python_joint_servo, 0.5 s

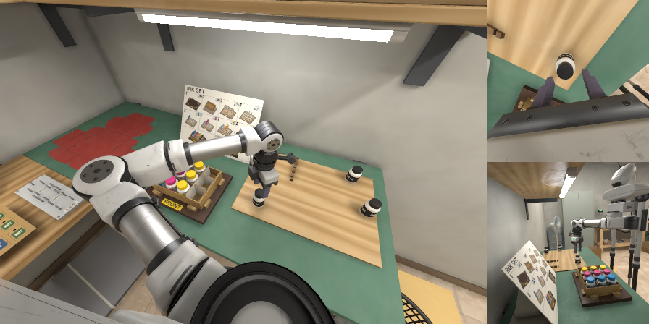R joints -71 95 87 128 84 90 -3, 614 46 120, -1 1 -100, -81 -58 0, 54. Torso joints 629. Base. Head 14 46. Camera 249 19 621, 68 17 -72, 24 -97 0
arm.servo_j([-1.237, 1.656, 1.512, 2.231, 1.463, 1.575, -0.047])
arm.gripper.move(0.054)
torso.move(0.629)
base.move(0.000, 0.000, 0.000)
head.move(0.240, 0.799)

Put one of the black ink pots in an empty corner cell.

arm.servo_j([-1.236, 1.624, 1.558, 2.227, 1.524, 1.554, -0.033])
